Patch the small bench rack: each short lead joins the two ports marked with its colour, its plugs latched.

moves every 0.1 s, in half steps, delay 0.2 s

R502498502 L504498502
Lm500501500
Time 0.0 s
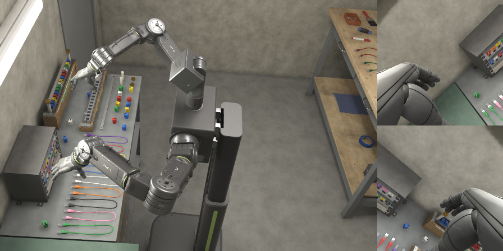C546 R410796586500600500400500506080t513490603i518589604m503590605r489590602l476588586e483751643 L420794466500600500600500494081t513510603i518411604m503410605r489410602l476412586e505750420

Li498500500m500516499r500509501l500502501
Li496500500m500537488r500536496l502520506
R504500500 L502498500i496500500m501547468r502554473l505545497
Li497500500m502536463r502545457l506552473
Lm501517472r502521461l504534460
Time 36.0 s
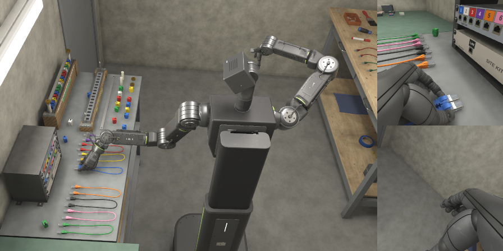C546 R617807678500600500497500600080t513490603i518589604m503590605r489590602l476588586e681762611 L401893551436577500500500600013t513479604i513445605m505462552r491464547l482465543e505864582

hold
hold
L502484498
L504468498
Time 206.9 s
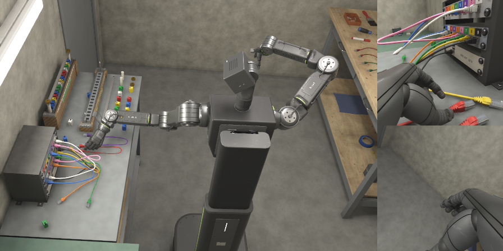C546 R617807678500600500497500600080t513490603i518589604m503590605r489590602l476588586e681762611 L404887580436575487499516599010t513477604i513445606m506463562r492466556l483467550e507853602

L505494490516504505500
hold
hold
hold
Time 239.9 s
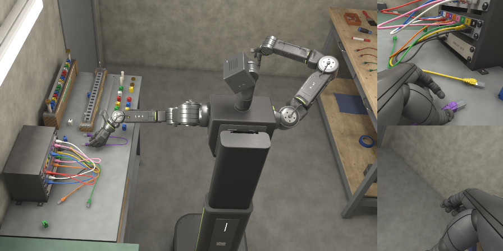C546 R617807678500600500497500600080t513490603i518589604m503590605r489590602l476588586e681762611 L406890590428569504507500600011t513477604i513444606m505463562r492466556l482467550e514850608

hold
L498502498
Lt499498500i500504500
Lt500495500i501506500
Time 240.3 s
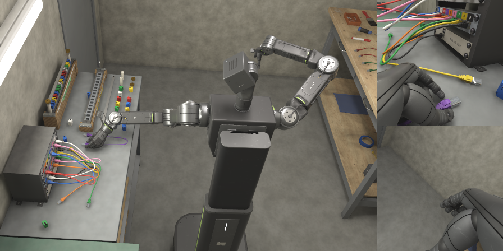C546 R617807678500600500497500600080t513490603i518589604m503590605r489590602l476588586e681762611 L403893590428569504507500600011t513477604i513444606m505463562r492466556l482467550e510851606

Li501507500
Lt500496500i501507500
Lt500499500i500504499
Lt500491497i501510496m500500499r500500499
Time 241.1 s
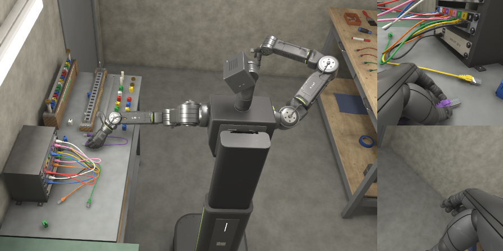C546 R617807678500600500497500600080t513490603i518589604m503590605r489590602l476588586e681762611 L403893590428569505507500600003t512473604i513452605m505463561r492466555l482467549e510851606

L506472496r500500498
L511456489m500500497r500500498l501500498e515482525
L521442481500502498500
L530426470m500500498r500500498l500500498
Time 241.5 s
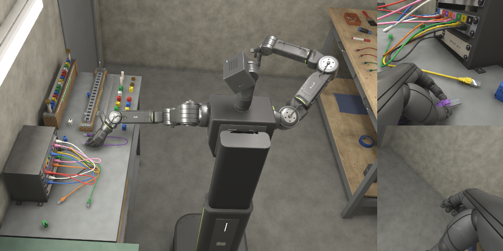C546 R617807678500600500497500600080t513490603i518589604m503590605r489590602l476588586e681762611 L403891590428569505507500600002t512472604i514452605m505463557r492466552l483467547e510850607

L540410460m500500498r500500498
L548398453500500498500
L551388449500500498500
L553384445500500496500m500499498r500499498l500499499
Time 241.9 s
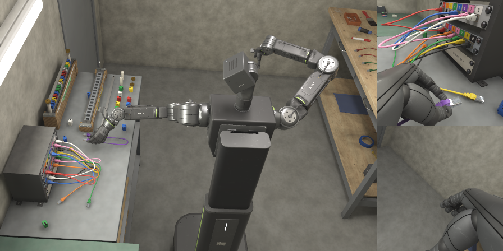C546 R617807678500600500497500600080t513490603i518589604m503590605r489590602l476588586e681762611 L408879585429570506508500600002t512472604i514452605m505463555r492467550l482467545e515846612

L549384439
L534392430
L514404419500500498500
L485424407
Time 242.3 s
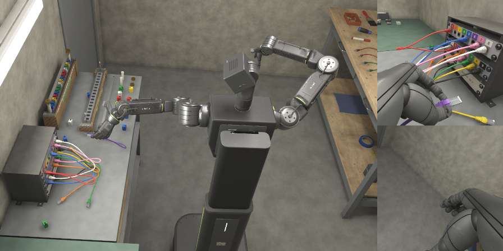C546 R617808678500600500497500600080t513490603i518589604m503590605r489590602l476588586e681762611 L416861577430571506508500600003t512472604i514452605m505462553r492466548l482466544e520840618

L458446396
L438464389
L426476388500500500500
L422486390
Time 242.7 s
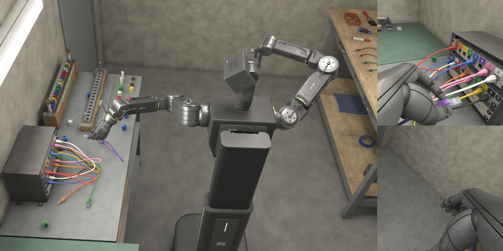C546 R618808678500600500497500600080t513490603i518589604m503590605r489590602l476588586e681762611 L413849563431572506509499600003t512472604i514452605m505462553r492466548l482466543e512837619

L422494394
L425502398
L429514400
L435534409
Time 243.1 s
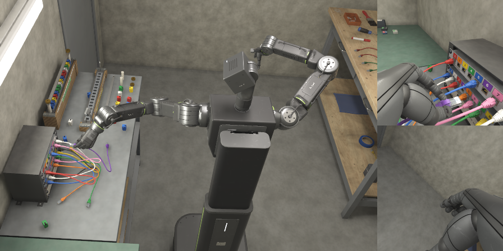C546 R617807678500600500497500600080t513490603i518589604m503590605r489590602l476588586e681762611 L401847546431572506509499600003t512472604i514452605m505462553r492466548l482466543e494837611

L444556421t504478491r500499499l500499499
L457574440
L470580456
L480574471
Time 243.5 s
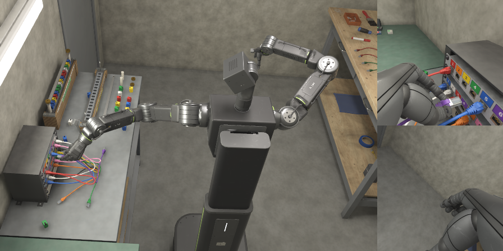C546 R617807678500600500497500600080t513490603i518589604m503590605r489590602l476588586e681762611 L390853532431572507509499600003t513472604i514452605m505462553r492465547l482466543e481837600

L489558481r499499500
L495538488
hold
hold
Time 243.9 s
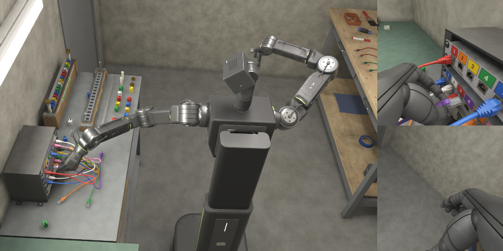C546 R617807678500600500497500600080t513490603i518589604m503590605r489590602l476588586e681762611 L386864527431572506509499600003t513472604i514452605m505462553r492465547l482465543e479840593

hold
hold
Lt504480492i503519492
Lt504483493i503516493
Lt503484494i502515494
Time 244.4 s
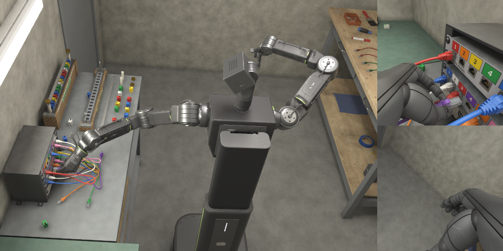C546 R617807678500600500497500600080t513490603i518589604m503590605r489590602l476588586e681762611 L386866527431572506509499600003t513472604i514452605m505462553r491464547l482465543e479841593

Lt502486495
Lt503487496
Lt504488496i502513495
Lt503488496i502512495
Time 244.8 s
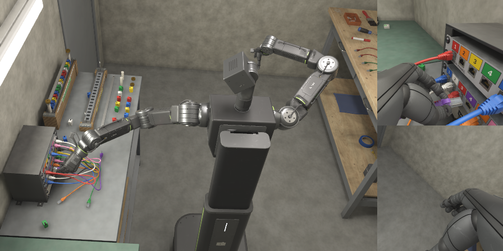C546 R617807678500600500497500600080t513490603i518589604m503590605r489590602l476588586e681762611 L386866527431572506509499600002t513471604i514451606m505462552r491464547l482465543e479841593

Lt502488496
hold
hold
Lt500489497i502512496
